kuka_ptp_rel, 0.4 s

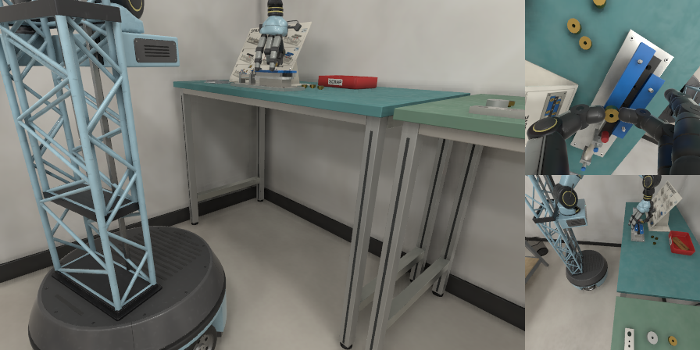R joints -27 43 -60 114 48 52 114, 619 -184 937, 0 0 -100, -99 -12 0, 18, tips 0 -23 157, 30 95 176, 0 18 159, -30 95 176. Torso joints 480. Base. Camera -510 -825 951, 80 49 -35, 53 -85 1

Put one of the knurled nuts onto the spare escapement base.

PTP_REL {A1 0.32, A2 0.31, A3 0.44, A4 0.07, A5 0.40, A6 -0.36, A7 -0.28}
GRIP(3.0)
